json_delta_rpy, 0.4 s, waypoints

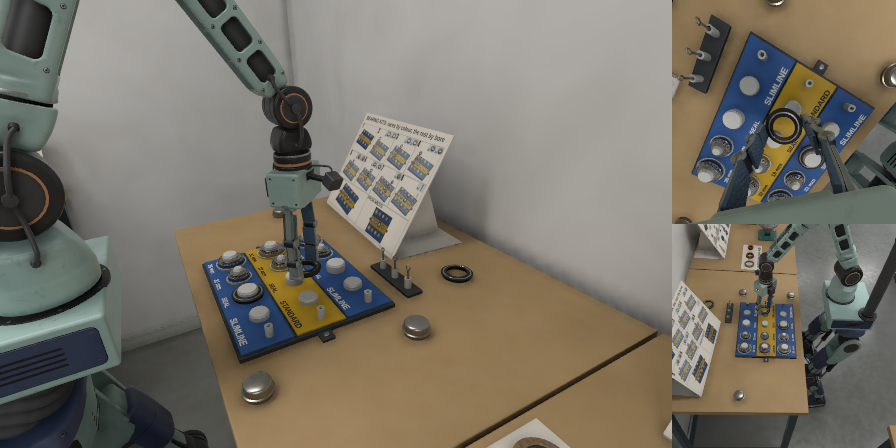R 410 32 74, 0 -1 -100, -72 -70 0, 59. Base. Camera 188 -591 435, 39 83 -40, 89 -45 -6

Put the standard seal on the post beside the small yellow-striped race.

{"arm": {"position": {"x": -4.3, "y": 51.3, "z": -21.1}, "rotation": {"roll": 0.1, "pitch": 0.2, "yaw": 0.5}}, "base": {"forward": 0.1, "left": 0.0, "turn_left": 0.0}}
